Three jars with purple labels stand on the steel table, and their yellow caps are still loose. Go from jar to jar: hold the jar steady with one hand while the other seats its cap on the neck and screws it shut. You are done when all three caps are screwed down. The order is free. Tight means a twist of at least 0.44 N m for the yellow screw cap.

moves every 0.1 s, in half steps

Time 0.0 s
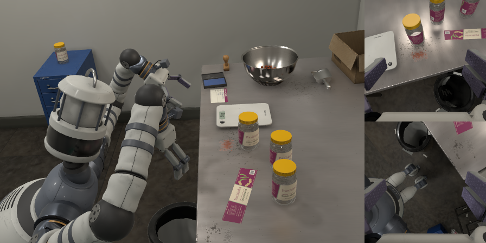C533 R470675470499596527575519436120e450659404 L483686575575564485472511405120e410705608

hold
R500494500e490488497 L500494500
R498480501e477462496 L498480501e498482501
R496462500499500498500e466438496 L497462499499500498500e494464500
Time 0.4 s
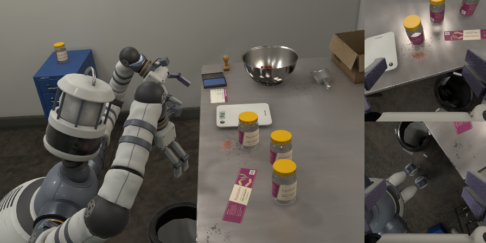C533 R470673470499596527575519436120e448656404 L483683575575564485472510405120e410703608

R496446500e461426500 L497446499e494448500
R497440499e465428505 L497442499e494442500
R500442500e468432506 L498442501e494442500
R500448500501500497500e474436504 L498448501e492446501
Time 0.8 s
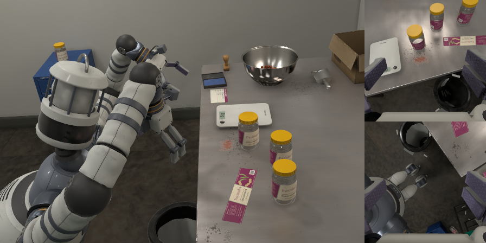C533 R470661470499596526575518436120e441642405 L482672575576563484472510405120e409692608

R500456500e477442501 L500456500e492452501
R502462499e479444502 L502462499e490456502
R504472500501500502500e481446501 L503472501e487462501
R506488500e487462499 L503490501501500502500e490476502
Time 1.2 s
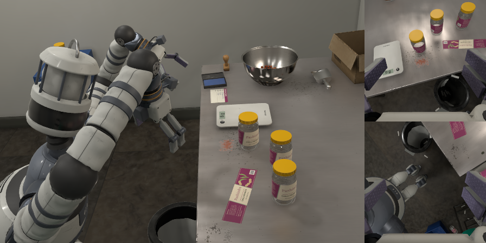C533 R470654470499596527575518436120e437630405 L483665575576563484472510405120e407683608

L503502501
R502504499 L502504499
R498500501500500500500
R498498501
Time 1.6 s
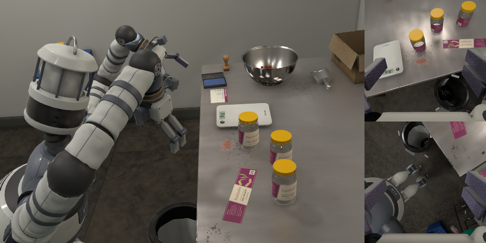C533 R470655470499596527575519436120e436629405 L483665574575564485472510405120e406682608

hold
hold
L499498503
L499494503501500497500
L498492505
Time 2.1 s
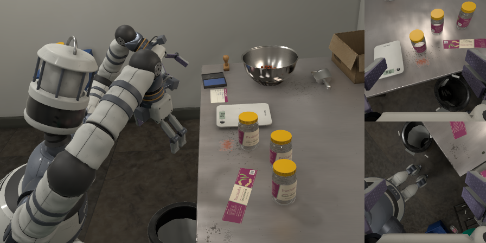C533 R470655470499596527575519436120e436629405 L483665575576563485472511405120e406682608

L496488510502498495500
L494486513504498494500
L493482516505498491500
L492480518505498491500
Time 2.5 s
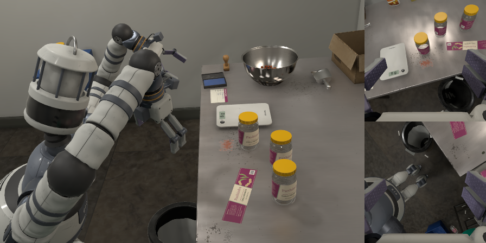C533 R470655470499596527575519436120e436629405 L482662577578561487473514405120e406683608

L489478521504498490500
Re499500498 L487476522506498489500e506512500
L485474523508496488500e508512499
L486470525507496486500e506514500
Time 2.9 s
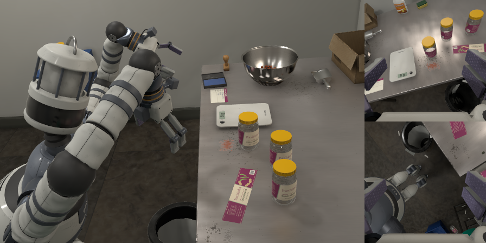C533 R470654470499596527575519436120e436629405 L479657582583555491476520405120e407685608

L484472526507496486500e508514499
L483468528507496486500e508510499
L481466527509496486500e514510499
L479464528509496484500e512508497
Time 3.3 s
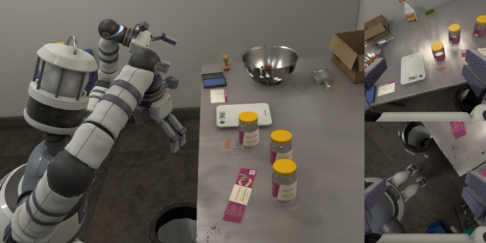C533 R470654470499596527575519436120e436628405 L476651587588547495480527406120e408687608

L476466527509496484500e516514498
L476460527510496481500e520508496
L476464527510496483500e526508496
L475460525510496481500e522502496
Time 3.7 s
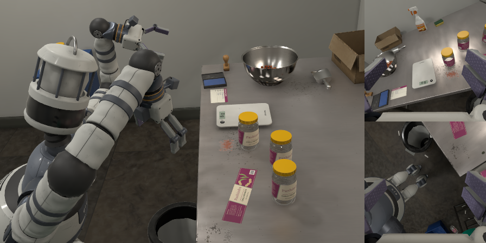C533 R470655470499596527575519436120e436629405 L471643593594534500487536408120e412689607

L472458522512496480500e524498495
L469456521512496480500e532496494
L472456522503496480500e539492491
L482454535467500476500e552494486
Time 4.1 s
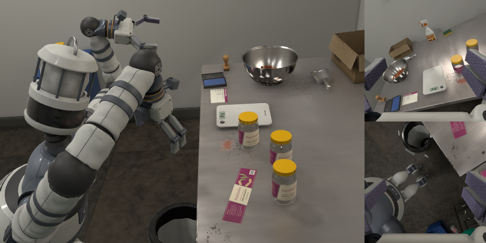C533 R470655470499596527575519436120e436629405 L465635597597523503493542410120e418688606

L510458552404510475500e576500474
L549472558351526482500e598504459
L587486545324542496500e608500447
L611494520321556515500e608490436
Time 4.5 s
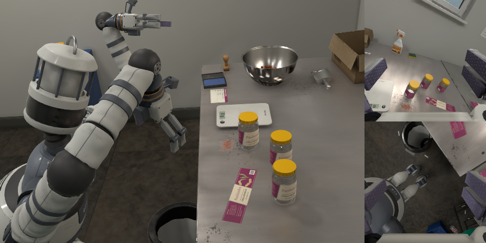C533 R470654470499596527575519436120e436628405 L475629607595500470475447419120e435688598

L629496483330570533500e602480427
L641486442342582547500e597464419
L648474401359594558500e592454406
L639464385382594540500e586464391
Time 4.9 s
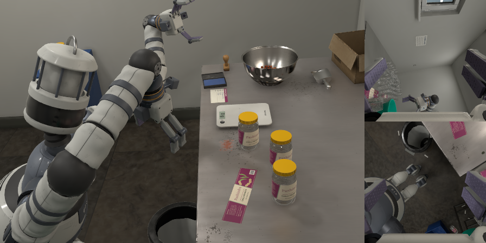C533 R470655470499596527575519436120e436628405 L502625595567474431486403522120e454681583

L621470409405568503500e579492385
L600496465420528471500e564522389
L588520510421494458500e554542391
L569518554411460445500e546538376
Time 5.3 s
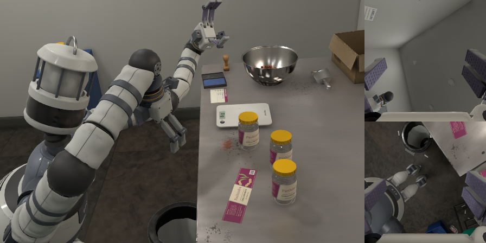C533 R470654470499596527575519436120e436629405 L521624589544427448477435572120e467682562

L525508600401426440500e536524368
L471510638396404449500e525506372
L424528657395400464500e511492386
L396558651395408479500e505482399
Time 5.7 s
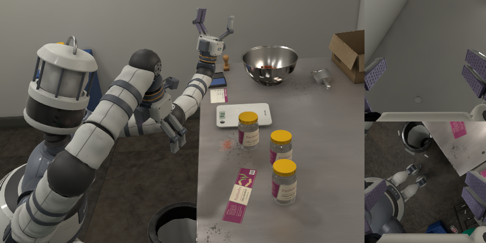C533 R470654470499596527575519436120e436629405 L516625611525405520426494567120e472684539

L389588632393422491500e497474406
L398618607390442498500e493472412
L419636584392470498500e488460427
L449650566397500485500e487452445
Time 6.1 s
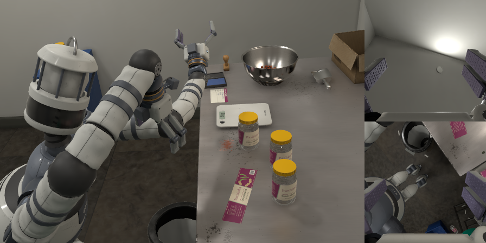C533 R470655470499596527575519436120e436629405 L497645633502443582407528522120e471680523

L476650555402524459500e486434469
R500500500 L504646542404536431500
L527630524406538408500
L545616504406534398500
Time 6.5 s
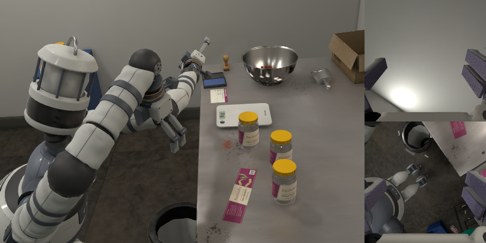C533 R470654470499596527575519436120e436629405 L497675642516507598439579504120e469667521

L557594480411528400500e474408526
L564574460413522405500e471416524
L568556443413518412500e469424525
L569538434417516421500e468430528
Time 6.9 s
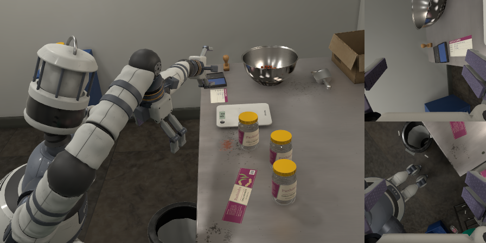C533 R470654470499596527575519436120e436629405 L508687635542538583489592464120e464652525

L569520425420516428500e467436526
L563504421423514436500e468444523
L556492420428514443500e469452521
L548486425435514450500e471460520
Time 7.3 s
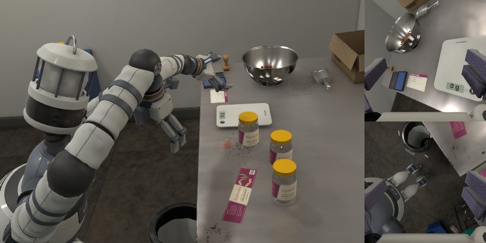C533 R470655470499596527575519436120e436628405 L522687618571548551522554419120e458641529

L540478433443514458500e473466519
L533474437447512465500e476470516
L527474444455512473500e480476514
L521478455463510478500e485482512
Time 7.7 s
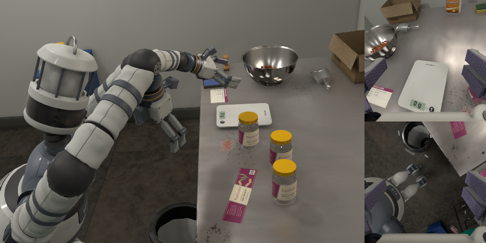C533 R470654470499596527575519436120e436628405 L529682606585543530524518405120e453635531

L516482464472508483500e488486509
L509486475480506488500e490490506
L505492485488504492500
L502498493
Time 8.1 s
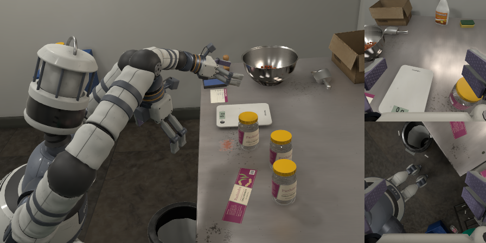C533 R470655470499596527575519436120e436629405 L530679602589540522522505403120e451633533

hold
hold
hold
R506506504498504501500 L493514494499508498497e512510502
R511514511496506501495e513506512 L483530485498516494489e521522505
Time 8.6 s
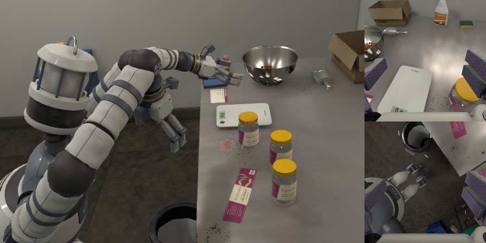C533 R471655470499596527574519436120e436629405 L530680601590539520520504402120e451633533

R521528520493508503500e530516522 L469558471496530489500e534538516
R530540527490510502491e542528531 L460578460496540484483e535542544
R536548535490512502500e546532540 L461590455495546481500e531544572
R539554538487512501489e542530546 L465598454494548479484e528554588
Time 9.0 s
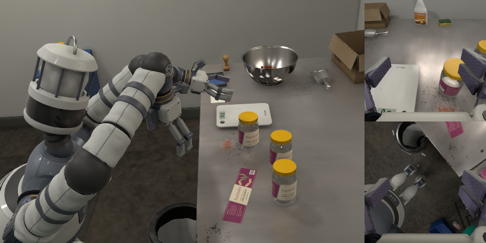C533 R476662475499598521570516430111e444633411 L523693594595530497497501400103e458640539

R539554538487512501500 L478596455495544481500e529566585
R541554538487512501496 L489594457496538484500e529576573
R541556538489512500500 L500590461497534486500e521574565
R541556538487512499496 L502582467496530489500e509562565
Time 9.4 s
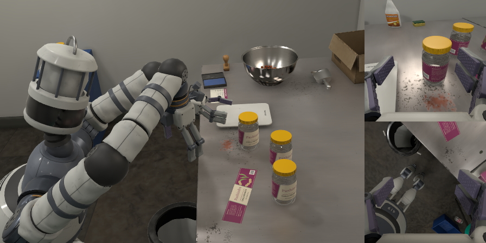C533 R483671482498599513564511424102e449638423 L520710586594520474473500404101e463654554

R541554540487512499500 L501562476496522491500
R541554538488512498496 L500540483498514494500
R537550535490512497500 L501518491
R534546532490512497500 L500508496
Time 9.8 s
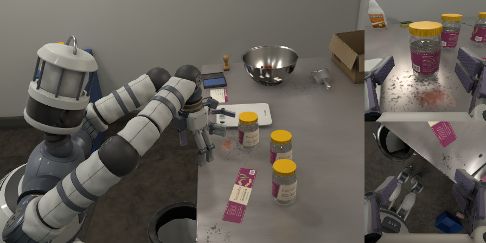C533 R492683490499600504557504418094e452643436 L521721582591514461461500408101e464661561

R526534526493510498500
R517522517495506498500
R509510507497504497500
hold
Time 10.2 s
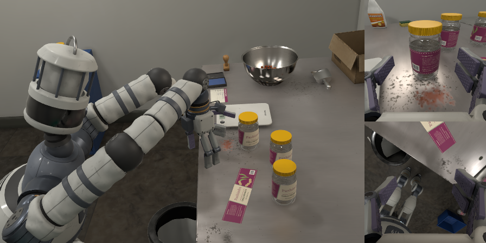C533 R495689494499600499553500415094e453647445 L521721582591514461461500408101e464661561

hold
hold
L509502496
L520506492
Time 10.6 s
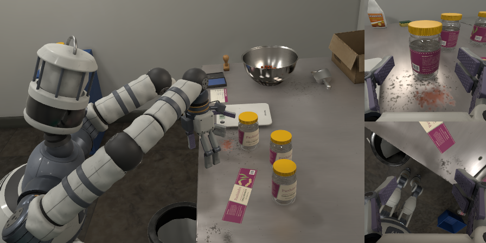C533 R496689494500600499552499415094e453647445 L521721582591514461460500408101e464662561

L537512485
L549516478
L557518475
L559518475500500500492e514524481
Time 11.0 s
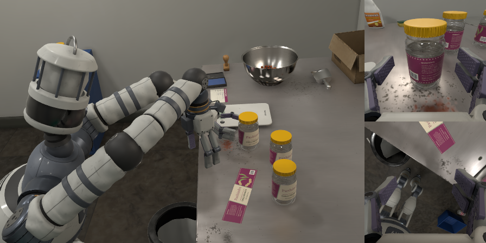C533 R496688494500600499552499415094e453647445 L530724578591514460460500408102e465664559

Re503506501 L554518479e512524482
L544514480500500500488e510520483
L530506488
L517508493
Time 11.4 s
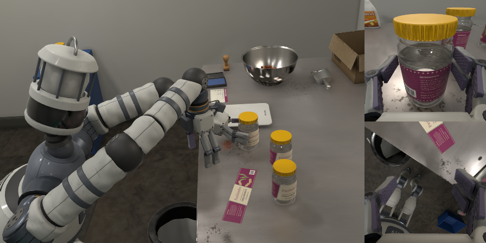C533 R496688494500600499552499415094e453648445 L539727574591514460459500409089e467669556

hold
hold
hold
L500500500500498500468
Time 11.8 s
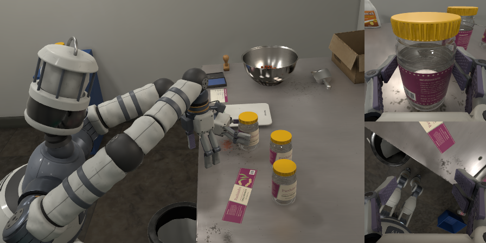C533 R496688494500600499552499415094e453648445 L540727574591514460460500408090e468669556

hold
hold
hold
hold
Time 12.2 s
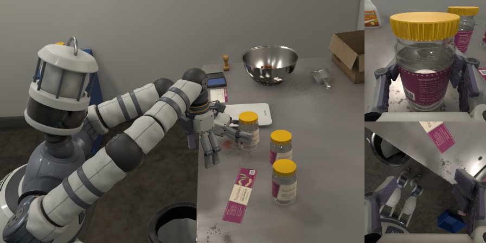C533 R496688494500600499552499415094e453648445 L540727574591514461461500408072e468669556

hold
hold
hold
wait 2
L500494500
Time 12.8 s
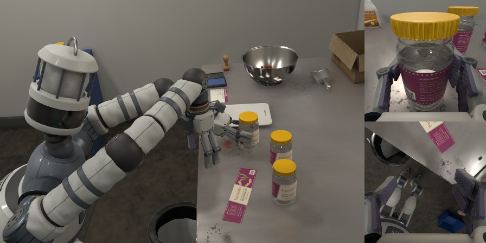C533 R496688494500600499552499415094e453648445 L540727574591514461461500408068e468669556

L499484498
L496472489500502500500
L487466473500504500500
L472472446500508500500
